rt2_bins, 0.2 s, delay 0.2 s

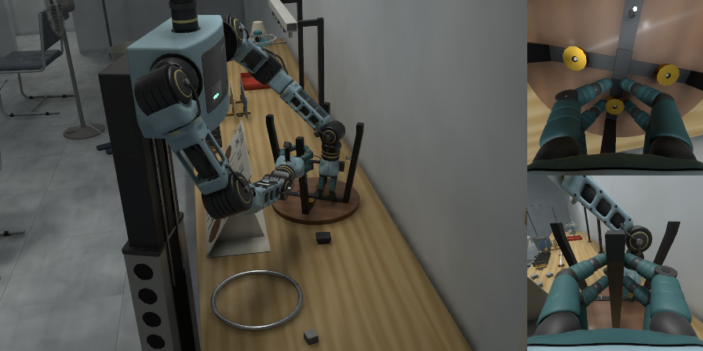R 272 281 251, 16 99 0, 99 -16 0, 15, tips 19 -15 130, 19 16 130, -19 16 130, -19 -15 130. L 336 417 43, -10 0 -100, 0 100 0, 10, tips 19 14 129, 19 -12 129, -19 -19 131, -19 19 131. Base. Camera 531 -1342 1025, -20 87 -46, 98 20 -5

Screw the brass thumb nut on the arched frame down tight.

0 128 128 128 128 128 128 255 128 128 128 128 128 128 128 128 128 128 128 128 132 132 128 128 128 57 255 128 129 129 128 125 129 128 127 129 128 129 129 128 128 128
